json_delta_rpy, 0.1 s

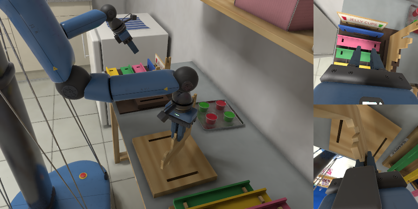R 507 -267 152, -1 0 -100, 72 -69 0, 13. L 423 325 209, 54 9 -84, 16 -99 0, 30. Base. Camera 300 -854 738, 17 78 -60, 98 -18 5

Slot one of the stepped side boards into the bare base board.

{"right": {"position": {"x": 0.6, "y": -16.7, "z": -0.4}, "rotation": {"roll": 0.1, "pitch": 0.1, "yaw": -7.7}, "grip": 0.00}}
